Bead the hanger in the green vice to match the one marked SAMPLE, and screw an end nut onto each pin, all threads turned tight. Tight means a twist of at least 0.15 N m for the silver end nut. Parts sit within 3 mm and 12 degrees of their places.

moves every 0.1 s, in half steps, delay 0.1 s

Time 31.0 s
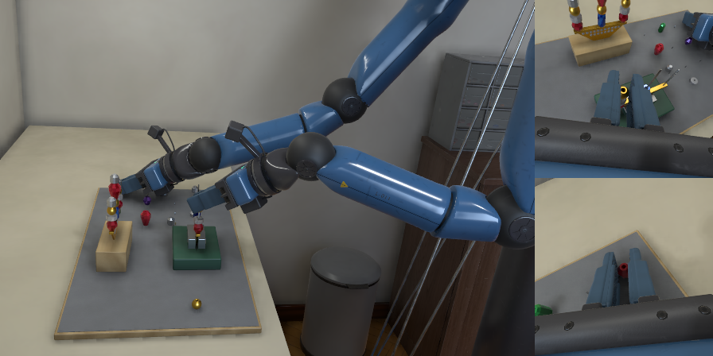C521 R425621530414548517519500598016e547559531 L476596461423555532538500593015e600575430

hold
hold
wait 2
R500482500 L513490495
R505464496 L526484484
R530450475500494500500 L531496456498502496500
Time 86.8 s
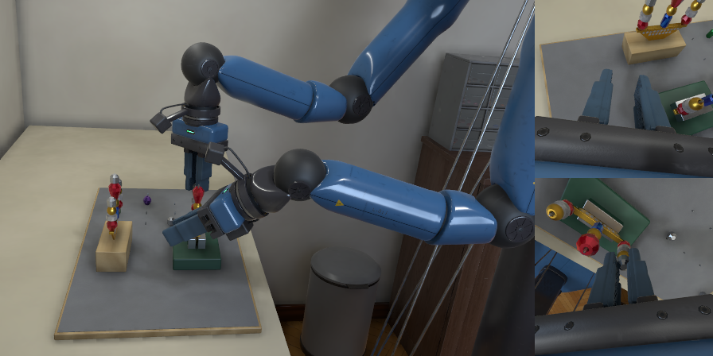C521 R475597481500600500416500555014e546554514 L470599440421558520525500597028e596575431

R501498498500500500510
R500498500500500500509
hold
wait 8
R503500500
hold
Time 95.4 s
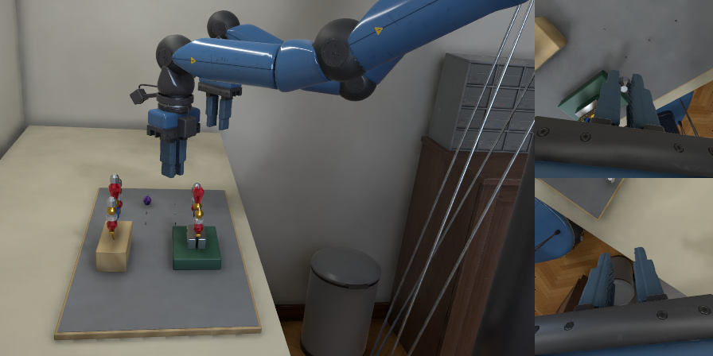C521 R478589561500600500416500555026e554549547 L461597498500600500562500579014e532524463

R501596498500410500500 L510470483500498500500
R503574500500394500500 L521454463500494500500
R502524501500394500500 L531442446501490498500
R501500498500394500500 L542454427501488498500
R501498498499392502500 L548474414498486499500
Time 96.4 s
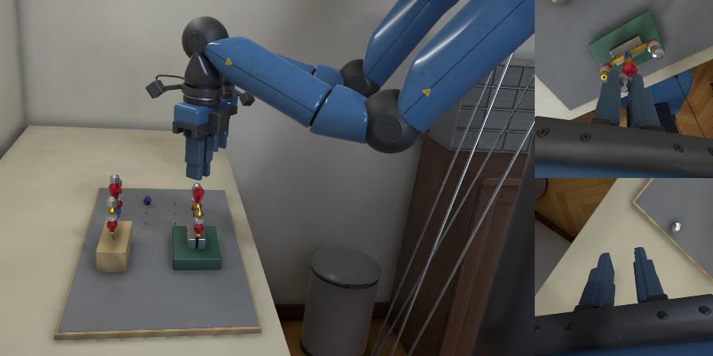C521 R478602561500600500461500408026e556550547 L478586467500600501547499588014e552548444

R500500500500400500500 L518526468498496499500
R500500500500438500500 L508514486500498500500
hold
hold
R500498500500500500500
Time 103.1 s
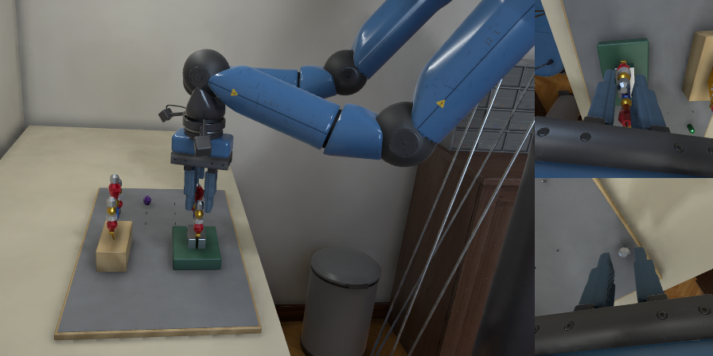C521 R468617542500600500524500597026e547545540 L479597460500600500400500499022e556550441

L500498500500392500500
L500498500500390500500
L500498500500390500500
L500500500500392500500
L500500500500392500500
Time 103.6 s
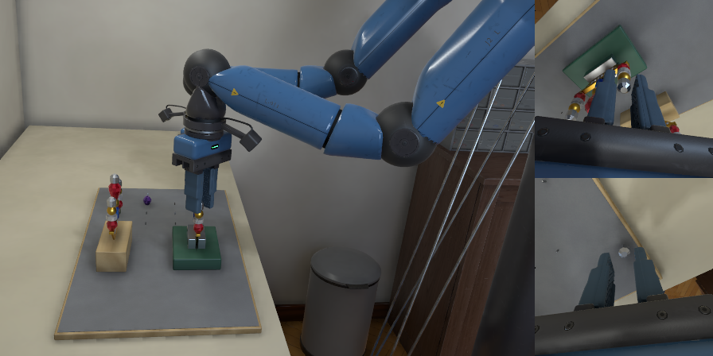C521 R468617542500600500524500597026e547545540 L479597460500600500450500413022e556550441

L500500500500390500500
L500500500500390500500
L503498500500390500500
L503498500502392501500
L500500500502390501500
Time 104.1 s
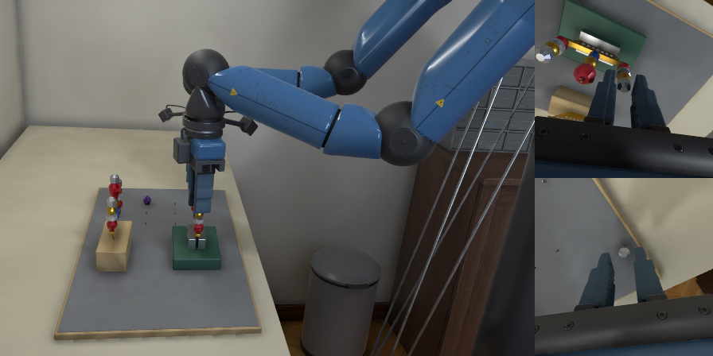C521 R468617542500600500524500597026e547545540 L479597460500600499549499413022e555550441

L500500500500390500500
L500500500500392500500
L500500500500390500500
L500500500500390500500
L500498500500392500500
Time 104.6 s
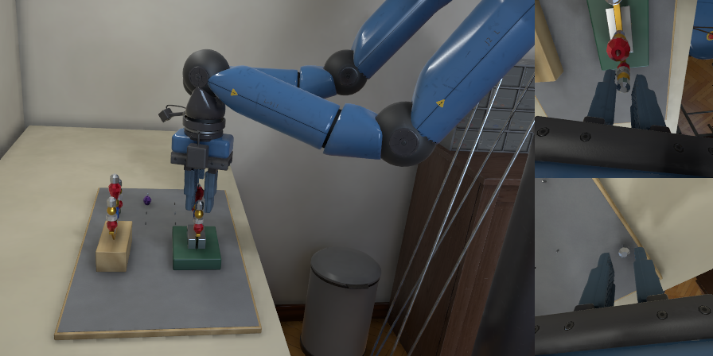C521 R468617542500600500524500597026e547545540 L479597460500600500600500499022e555550441

L500498500500392500500
L500500500500390500500
L503500500500396500478
L503500500500434500500
L500500500499472502500
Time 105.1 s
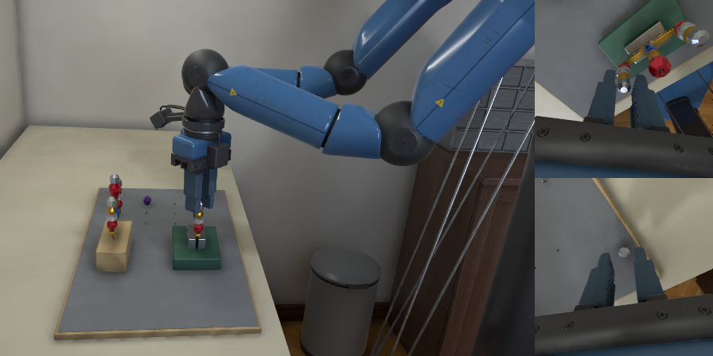C521 R468617542500600500524500597026e547545540 L479597460501600500554500584022e555550441

hold
hold
hold
hold
hold
L500498500500546500500
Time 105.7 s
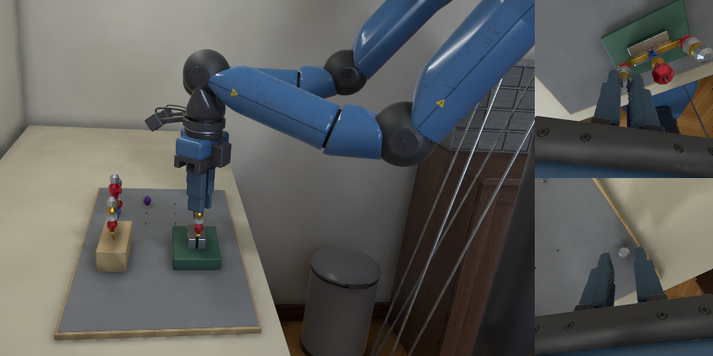C521 R468617542500600500524500597026e547545540 L479597460500600500543500590014e556550441

L500498500500594500500
L500498500501608498500
L500498500501608498500
L500498500500610500500
L500498500500610500500
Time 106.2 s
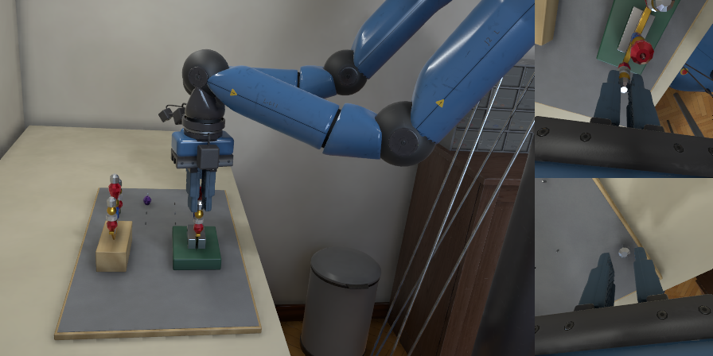C521 R468617542500600500524500597026e547545540 L479597460500600500597500526014e555550441

L502498501500610500500
L502498501500610500500
L502498501500610500500
L502498501500610500500
L503498500500610500500
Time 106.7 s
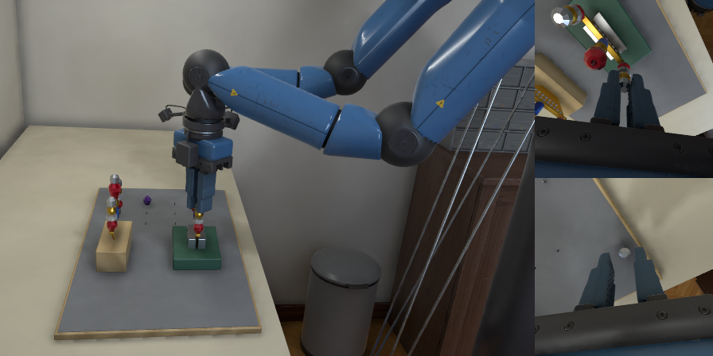C521 R468617542500600500524500597026e547545540 L479597460500600500571500430014e556550441

L503498500500610500500
L503498500498610499500
L503498500498610499500
L503498500500610500500
L503498500500610500500
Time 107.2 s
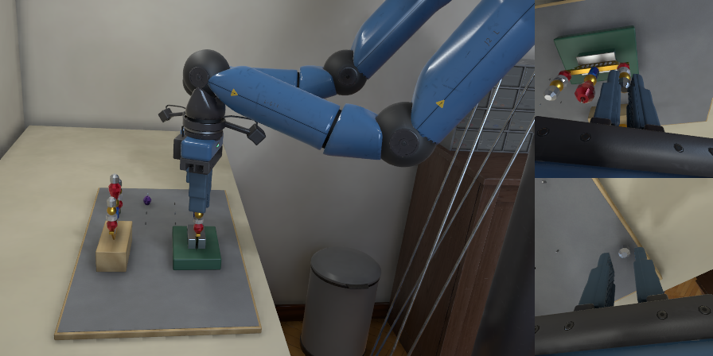C521 R468617542500600500524500597026e547545540 L479597460500600500475500403014e556550441

L503498500498610499500
L501498498498610499500
L501498498498610499500
L501498498500610500500
L501498498500610500500
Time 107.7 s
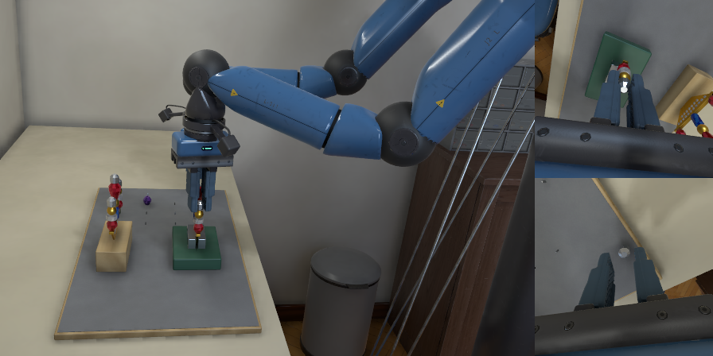C521 R468617542500600500524500597026e547545540 L479597460500600500404500473014e556550441

L501498498500610500500
L501498498500610500500
L501498498500610500500
L501498498500610500500
L501498498500610500510
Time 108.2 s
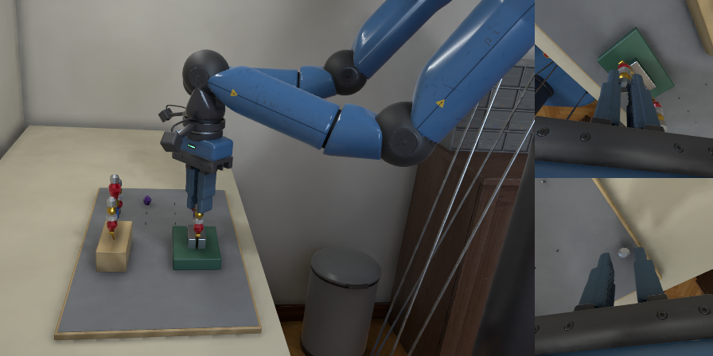C521 R468617542500600500524500597026e547545540 L479597460500600500428500570014e556550441

L500498500500610500508
L500498500500602500500
L500498500500564500500
hold
L501498498500504500500
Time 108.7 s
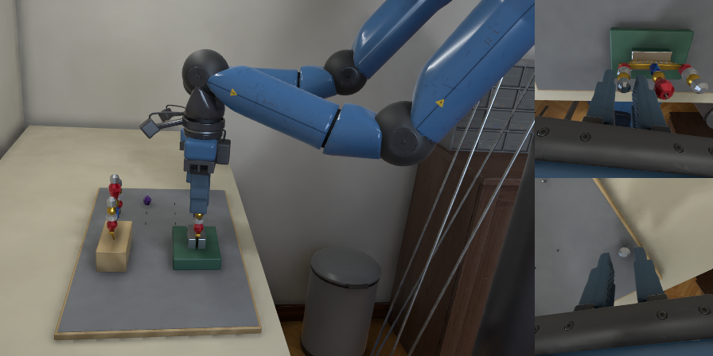C521 R468617542500600500524500597026e547545540 L479597460500600500501500600022e555550441

hold
L502500501
hold
hold
hold
L500500500500454500500
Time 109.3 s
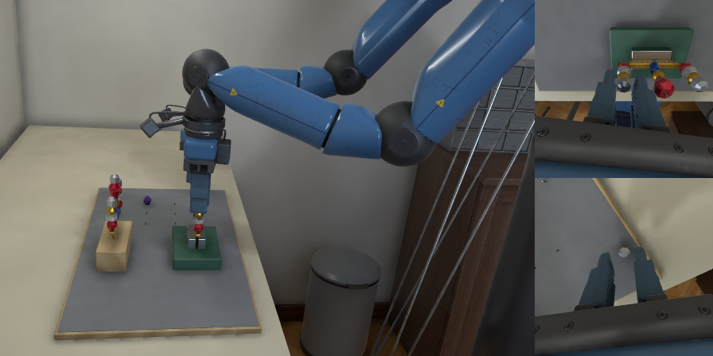C521 R468617542500600500524500597026e547545540 L479597460500600500501500600022e555550441

L500500500500406500500
L500498500500390500500
L501498498499390502500
L501498498499390502500
L500500500500392500500
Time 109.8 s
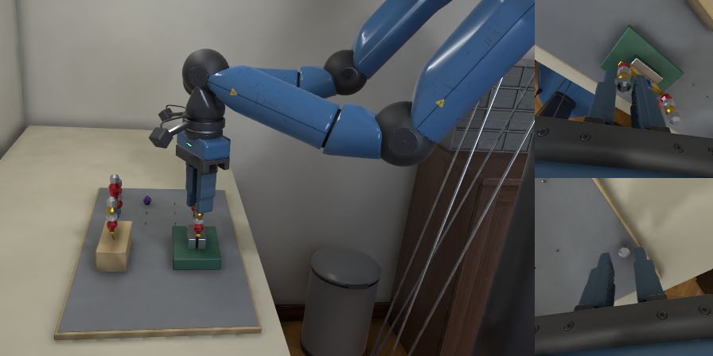C521 R468617542500600500524500597026e547545540 L479597460500600500432500573022e556550441

L500500500500392500500
L500500500500390500500
L500500500500390500500
L500498500500390500500
L502498501500392500500
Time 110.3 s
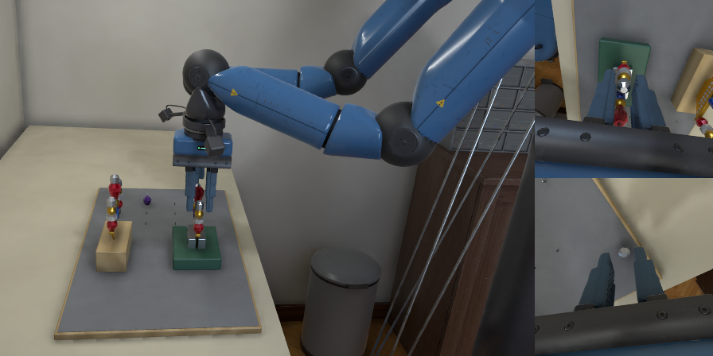C521 R468617542500600500524500597026e547545540 L479597460500600500402500478022e555550441

L502498501500392500500
L500500500500390500500
L500500500500390500500
L500500500500390500500
L500500500500390500500
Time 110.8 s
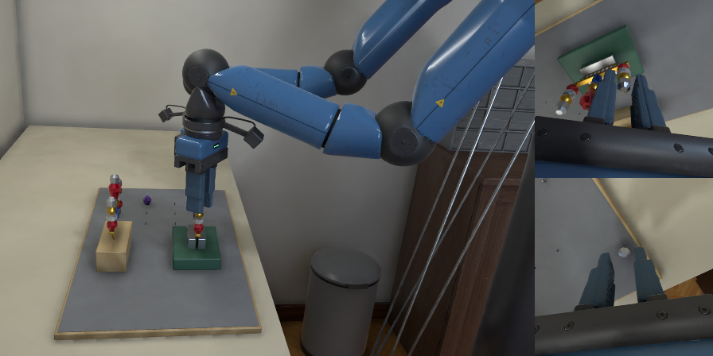C521 R468617542500600500524500597026e547545540 L479597460500600500469500405022e555550441

L500498500500390500500
L501498498500392500500
L501500498499390502500
L502500501499390502500
L502500501502390501500
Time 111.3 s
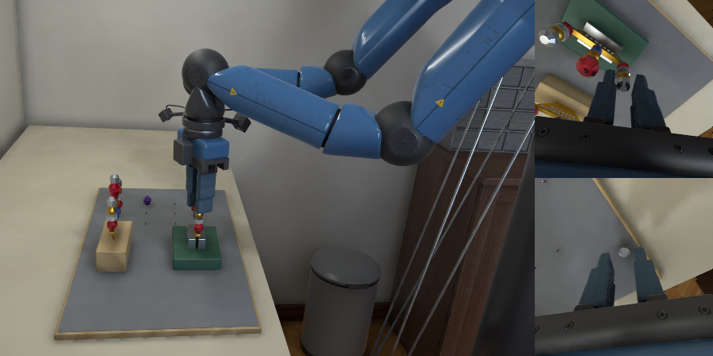C521 R468617542500600500524500597026e547545540 L479597460500600500566499425022e555550441

L500500500502392501500
L500500500500392500500
L500498500500390500500
L500498500500390500500
L500500500500390500500
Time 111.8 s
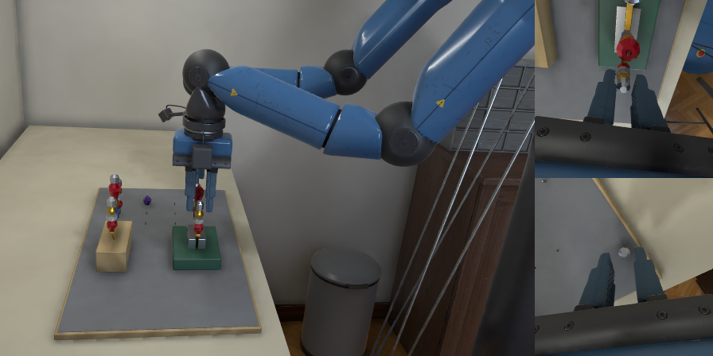C521 R468617542500600500524500597026e547545540 L479597460500600500598500519022e555550441

L500500500500390500500
L500498500500398500478
L500498500500434500500
L501500498500472500500
L501500498500492500500
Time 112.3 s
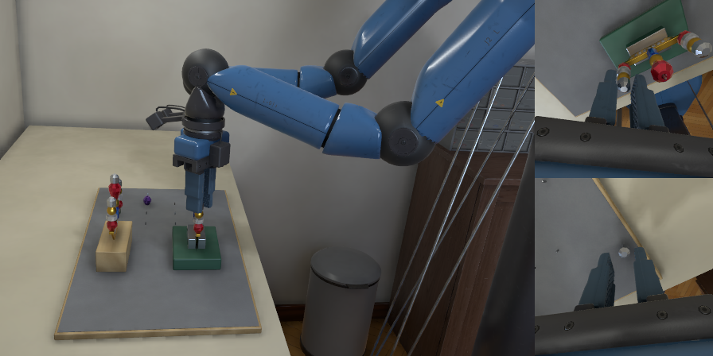C521 R468617542500600500524500597026e547545540 L479597460500600500546500589015e555550441

hold
hold
hold
hold
L501500498499546502500
L501500498499592502500
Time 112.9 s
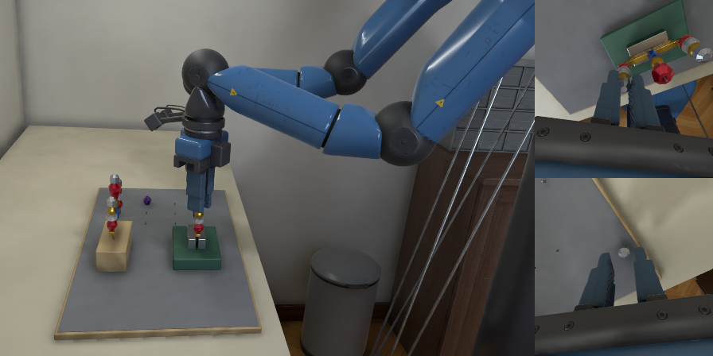C521 R468617542500600500524500597026e547545540 L479597460500600500547500588014e555550441

L501500498500610500500
L501500498500610500500
L501500498500610500500
L501500498498610499500
L501500498498610499500
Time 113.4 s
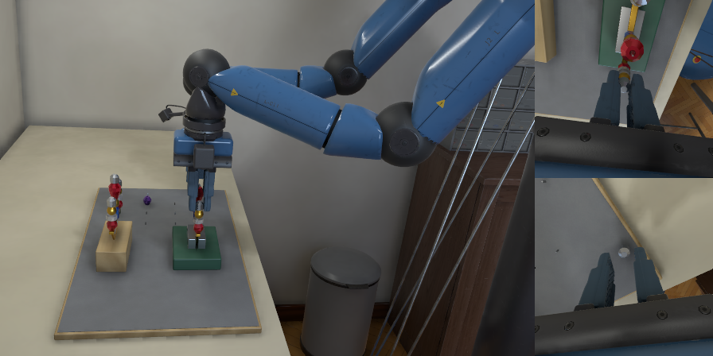C521 R468617542500600500524500597026e547545540 L479597460500600500600500505014e556550441

L501500498500610500500
L501500498500610500500
L501500498500610500500
L501500498498610499500
L501500498498608499500
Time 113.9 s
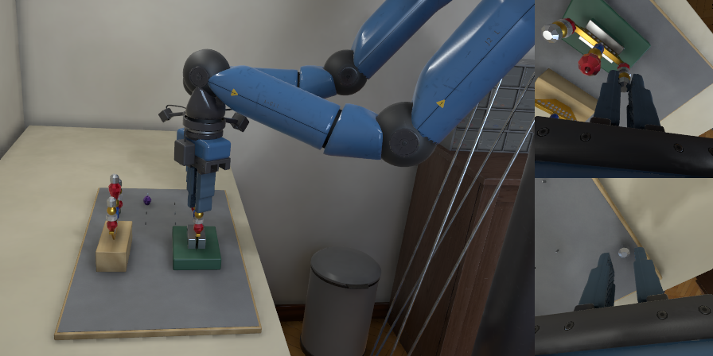C521 R468617542500600500524500597026e547545540 L479597460500600500555500416014e556550441

L500500500500610500500
L500500500500610500500
L500500500500610500500
L501500498500610500500
L501500498500610500500
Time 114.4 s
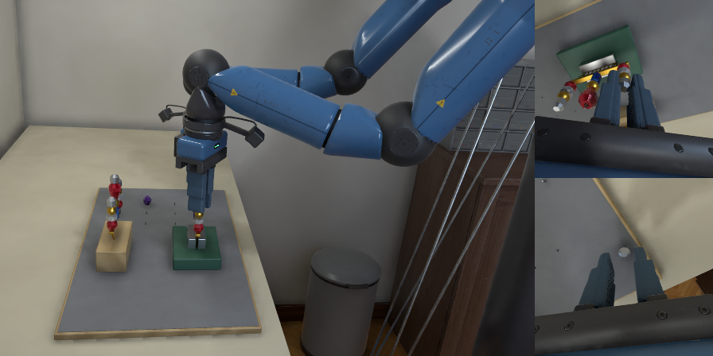C521 R468617542500600500524500597026e547545540 L479597460500600500455500411014e555550441

L500500500500610500500
L500500500500610500500
L500500500500610500500
L500498500500610500500
L500498500500610500500
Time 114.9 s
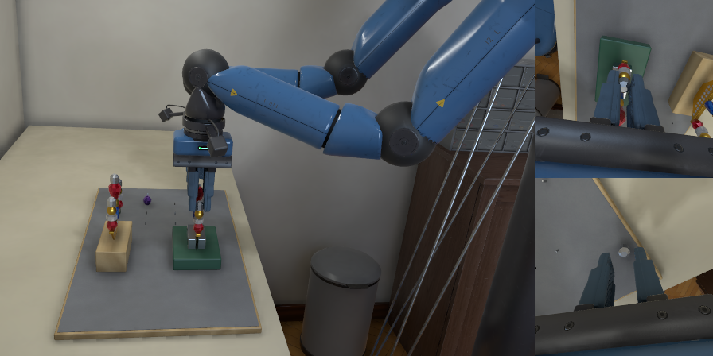C521 R468617542500600500524500597026e547545540 L479597460500600500400500494014e555550441

L500498500500610500500
L500498500499610502500
L500498500499610502500
L500498500500610500510
L503498500500610500508
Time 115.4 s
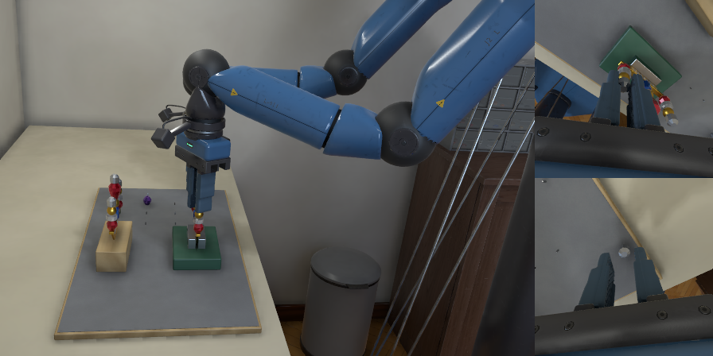C521 R468617542500600500524500597026e547545540 L479597460500600500444500583014e556550441

L503498500500602500500
L500498500500564500500
L500498500500522500500
L503500500500504500500
hold
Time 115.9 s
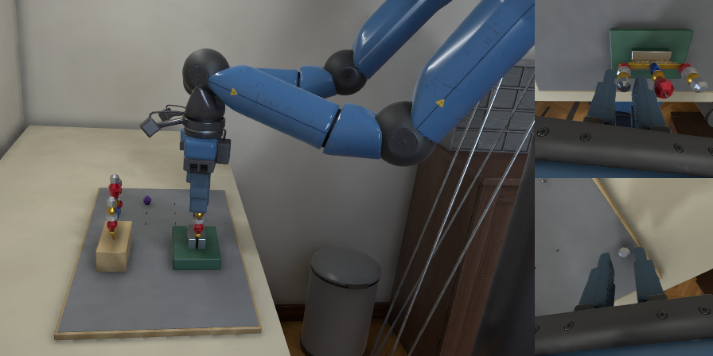C521 R468617542500600500524500597026e547545540 L479597460500600500501500600022e555550441

L500500500
hold
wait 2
L500500500500456500500
L500500500500414500500
L500498500500400500500
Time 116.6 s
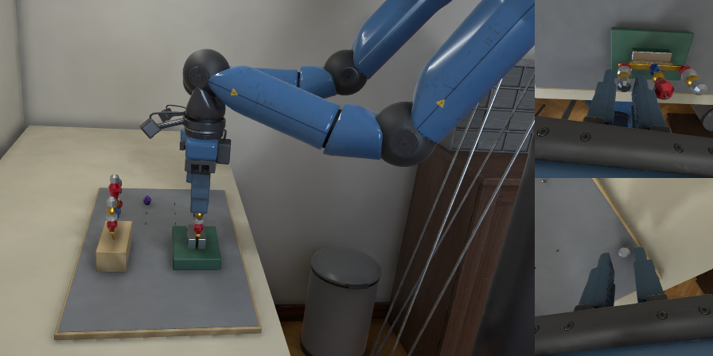C521 R468617542500600500524500597026e547545540 L479597460500600500488500599022e555550441

L500498500500398500500
L500500500500398500500
L502500501500398500500
L502500501500398500500
L501500498500398500500
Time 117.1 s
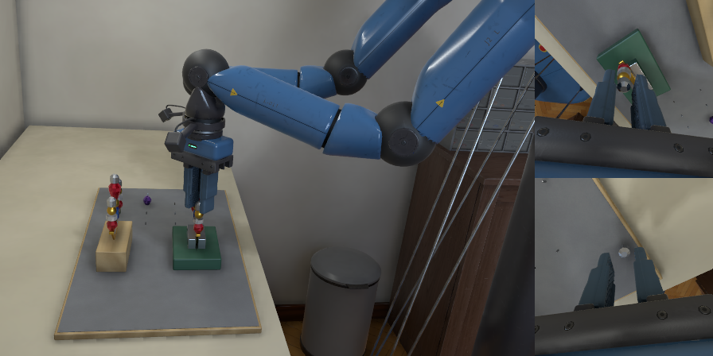C521 R468617542500600500524500597026e547545540 L479597460500600500412500547022e555550441

L501500498500400500500
L500498500500398500500
L500498500500398500500
L500498500500398500500
L500500500500398500500
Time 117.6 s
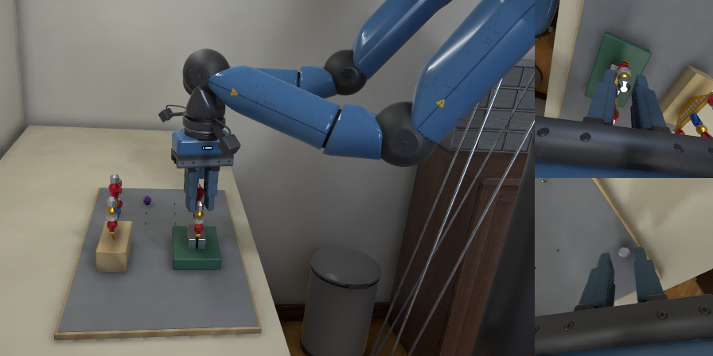C521 R468617542500600500524500597026e547545540 L479597460500600500411500454022e556550441

L500500500500398500500
L500500500500398500500
L502500501500398500500
L502498501500398500500
L500498500500398500500
